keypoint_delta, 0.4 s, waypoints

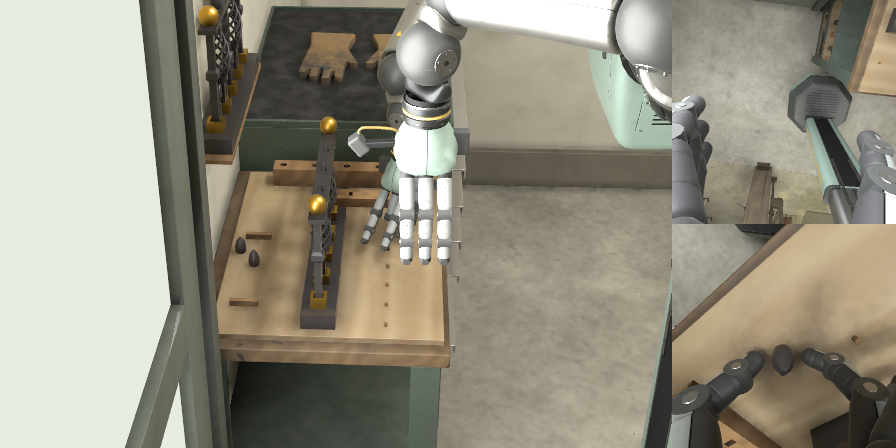R 122 1133 1841, 0 100 -1, -59 -1 -81, 32, tips 0 -27 144, 23 102 130, 0 23 146, -23 99 132. L 106 757 1238, 0 100 0, 3 0 100, 126, tips 0 76 145, 23 -74 147, 0 -74 147, -23 -74 147. Base. Camera 2025, 0 52 85, 100 1 0

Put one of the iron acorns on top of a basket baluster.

R500501500496500496505501506t500504501i500500500m500498500r500504496 L500500500500500499500500499 B500500499
